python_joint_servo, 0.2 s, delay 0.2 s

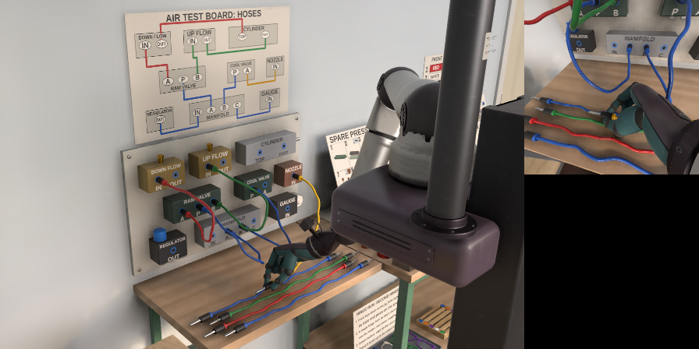R joints 45 94 18 99 -61 -38 27, 457 11 880, 5 61 -79, 100 -7 0, 3, tips 15 34 124, 16 57 125, 6 45 63, -10 42 56, -22 42 51. Torso joints 966. Base. Camera -405 790 1604, 71 -61 -35, -66 -75 0
arm.servo_j([0.786, 1.633, 0.318, 1.723, -1.060, -0.660, 0.468])
arm.gripper.move(0.003)
arm.move_thumb(0.015, 0.034, 0.124)
arm.move_index(0.016, 0.057, 0.125)
arm.move_middle(0.006, 0.045, 0.063)
arm.move_ring(-0.010, 0.042, 0.056)
arm.move_little(-0.022, 0.042, 0.051)
torso.move(0.966)
base.move(0.000, 0.000, 0.000)

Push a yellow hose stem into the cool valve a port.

arm.servo_j([0.788, 1.632, 0.316, 1.729, -1.061, -0.663, 0.466])
arm.gripper.move(0.000)
arm.move_thumb(0.017, 0.054, 0.118)
arm.move_index(0.019, 0.038, 0.118)
arm.move_middle(0.006, 0.045, 0.062)
arm.move_ring(-0.011, 0.042, 0.057)
arm.move_little(-0.021, 0.041, 0.052)
